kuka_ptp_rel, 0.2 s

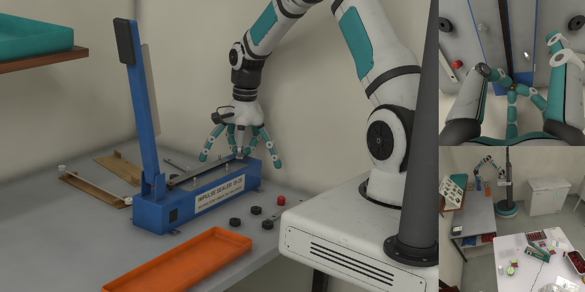R joints 23 38 94 1 48 32, 594 -218 878, 0 1 -100, 57 -82 -1, 13, tips 0 -13 132, 89 -29 145, 9 12 132, -9 13 132, -93 -30 144. Torso joints 650. Base. Camera -454 1107 1498, 61 -72 -33, -75 -66 5

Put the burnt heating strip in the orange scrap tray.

PTP_REL {A1 -0.01, A2 -0.71, A3 -0.02, A4 -0.01, A5 0.74, A6 0.03}
GRIP(0.0)
SET_little({little_x 1.7, little_y 0.7, little_z 0.9})
